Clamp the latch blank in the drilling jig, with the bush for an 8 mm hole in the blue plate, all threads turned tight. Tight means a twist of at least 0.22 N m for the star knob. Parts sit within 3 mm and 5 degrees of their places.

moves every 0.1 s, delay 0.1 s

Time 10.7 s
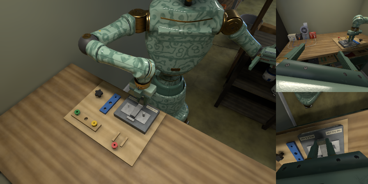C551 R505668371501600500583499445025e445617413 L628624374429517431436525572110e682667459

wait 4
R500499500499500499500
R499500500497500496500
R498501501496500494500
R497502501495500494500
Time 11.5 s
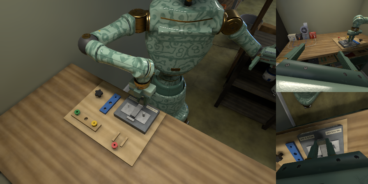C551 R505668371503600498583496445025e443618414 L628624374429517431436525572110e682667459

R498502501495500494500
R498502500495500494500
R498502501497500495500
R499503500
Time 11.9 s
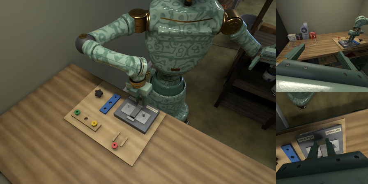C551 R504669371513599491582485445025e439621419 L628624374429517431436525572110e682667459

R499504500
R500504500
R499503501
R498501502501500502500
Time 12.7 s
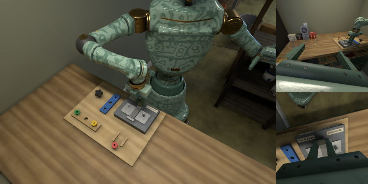C551 R504672371508600494583490445025e440621418 L628624374429517431436525572110e682667459

R501502499503500504500
hold
hold
hold
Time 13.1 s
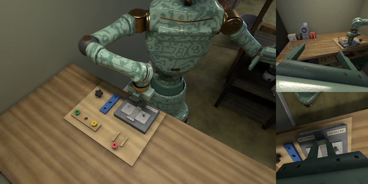C551 R504673371501600499583499445025e444620414 L628624374429517431436525572110e682667459

hold
R500500501
hold
R501500500
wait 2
R500500501500500500500
R500501501500500500521
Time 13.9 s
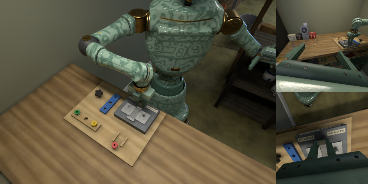C551 R504673371501600499583499445025e444620413 L628624374429517431436525572110e682667459

hold
hold
R500499500
R500493500
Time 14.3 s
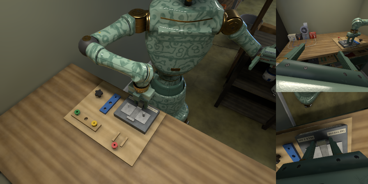C551 R504674371501600499583499445046e444620413 L628624374429517431436525572110e682667459

R500483500
R498473501500505500500
R494468503500514500500
R489473505500527500503
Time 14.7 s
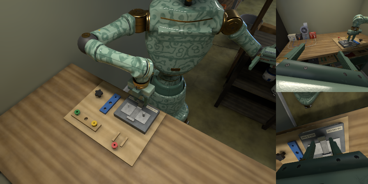C551 R503665371501600499580499440046e444617414 L628624374429517431436525572110e682667459

R484487507500540500500
R481499508501548500500
R480503509501551500500
R480502509501551500503
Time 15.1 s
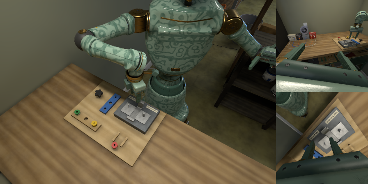C551 R496661374501600500532499405049e440616418 L628624374429517431436525572110e682667459

R481501509500551500500
R481502509500551501500
R480502509500551501500
R480501509500551500503
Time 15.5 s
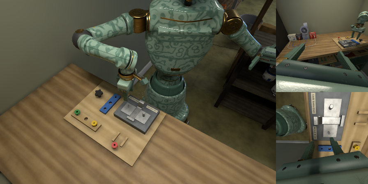C551 R488662377500600499458499409052e435619425 L628624374429517431436525572110e682667459

R480502509501551500500
R481502509501551500500
R481502508500551501500
R481501509500551501504
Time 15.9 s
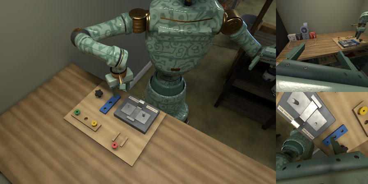C551 R479663380501600500407500463055e430622432 L628624374429517431436525572110e682667459

R480501509500550500500
R481503508500547500500
R484506508500543501500
R488512506500532501500
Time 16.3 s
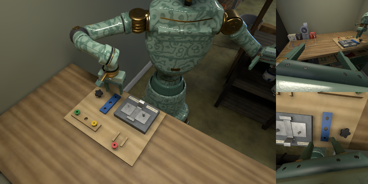C551 R471664383501600500406501534059e427624439 L628624374429517431436525572110e682667459

R493521504500518500500
R497524502500508500500
R499520501
R500513500
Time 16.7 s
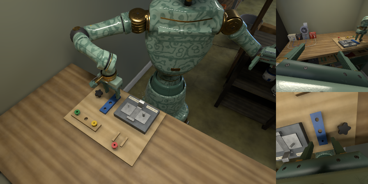C551 R468672385500600500417500556059e426627443 L628624374429517431436525572110e682667459

hold
hold
hold
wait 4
R501509501
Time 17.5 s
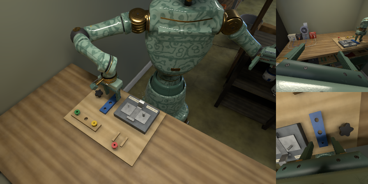C551 R468675385500600500417500556059e426628443 L628624374429517431436525572110e682667459

R501519500
R501521500
R500516500500499499500
R500509500
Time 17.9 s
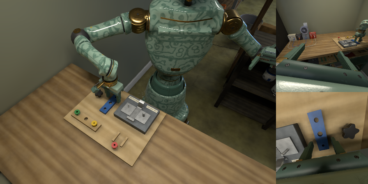C551 R469681384500600500417500556059e426630444 L628624374429517431436525572110e682667459

hold
hold
R500499500500500500469
hold
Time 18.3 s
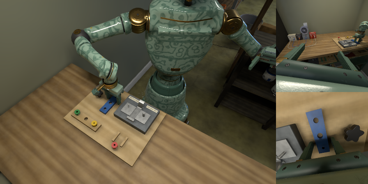C551 R469683384501600500417501555059e426630444 L628624374429517431436525572110e682667459

hold
hold
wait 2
R500489501
R501478500499499500500
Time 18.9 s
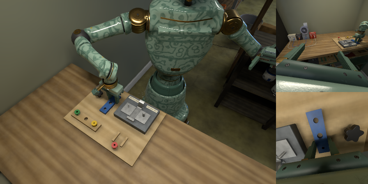C551 R469683384501600500417501555037e426630444 L628624374429517431436525572110e682667459

R504468497499494501500
R508464494500486501500
R513473489500476500500
R517485485500468500500
